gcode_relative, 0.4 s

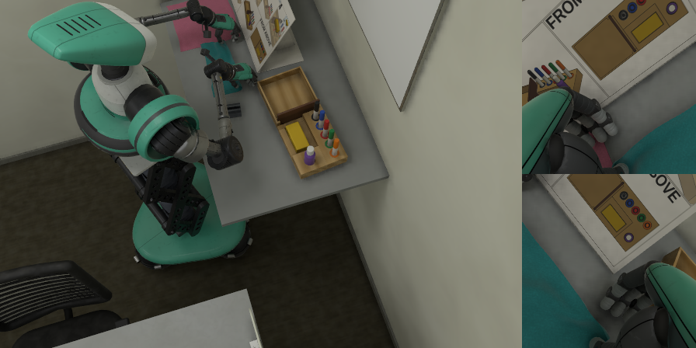R 424 40 21, 0 -1 -100, 100 -4 0, 32, tips 15 23 124, 21 70 125, 4 70 125, -13 71 122, -28 73 109. L 504 233 23, -1 0 -100, -93 37 1, 32, tips 15 -23 125, 21 -70 125, 4 -71 125, -12 -71 121, -27 -73 109. Base. Camera -180 -951 1761, 22 34 -92, 78 -62 -4

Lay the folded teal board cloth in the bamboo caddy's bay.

T1 G91 G1 X7.4 Y-3.2 Z32.8 A0.0 B0.0 C0.0 S32.1
T2 G91 G1 X6.7 Y-3.1 Z32.9 A0.0 B0.0 C0.0 S32.6
